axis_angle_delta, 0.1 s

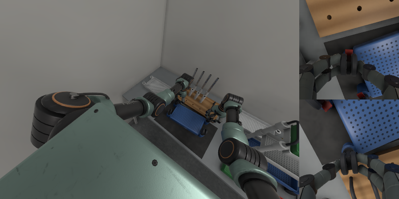R 635 -130 77, 0 0 -100, 37 93 0, 25, tips 0 -21 146, 12 20 146, -12 22 147. L 630 143 77, 0 0 -100, -38 -92 0, 23, tips 0 20 145, 12 -21 146, -12 -20 146. Base. Head 37 55. Camera 113 44 768, 45 35 -82, 61 -79 0

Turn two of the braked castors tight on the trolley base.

right position: -0.3 -0.3 0.0; rotation: 0.00 0.00 -1.00 28.5; gripper: 0.9; thumb: 0.0 1.4 -0.6; index: 0.0 -1.0 -0.3; middle: 0.0 -1.2 -0.4
left position: -0.3 -0.3 0.0; rotation: 0.00 0.00 -1.00 30.5; gripper: 0.8; thumb: 0.0 -1.3 -0.5; index: 0.0 1.1 -0.3; middle: 0.0 1.0 -0.2
base: 0.0 0.0 0.0
